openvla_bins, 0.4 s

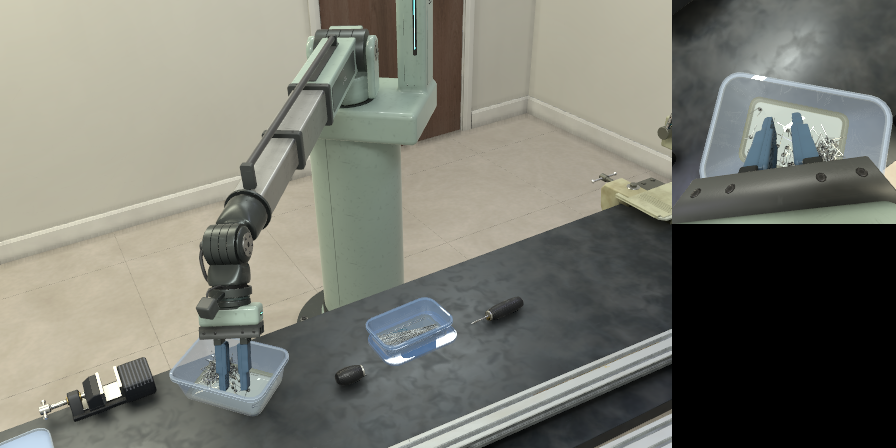R -162 251 1085, 5 100 2, -100 5 6, 22. Camera 792, -7 -85 -52

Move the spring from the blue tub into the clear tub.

126 84 115 99 130 129 60
